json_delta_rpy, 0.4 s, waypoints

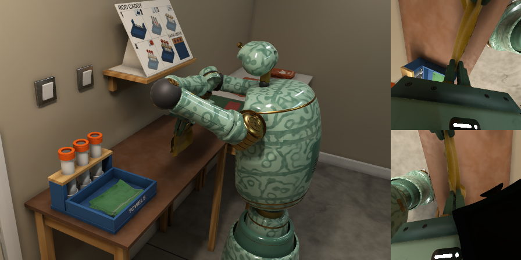R 382 42 193, 23 24 -94, 97 6 25, 3. L 382 162 195, 27 6 -96, -96 -5 -27, 8. Base. Camera -193 1317 805, 36 -83 -42, -90 -43 7

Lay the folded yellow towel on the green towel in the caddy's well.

{"right": {"position": {"x": -3.6, "y": -0.8, "z": 4.4}, "rotation": {"roll": 0.4, "pitch": -0.3, "yaw": -3.5}, "grip": 0.00}, "left": {"position": {"x": 2.0, "y": 3.9, "z": 4.5}, "rotation": {"roll": 1.1, "pitch": -0.1, "yaw": -3.0}, "grip": 0.04}}
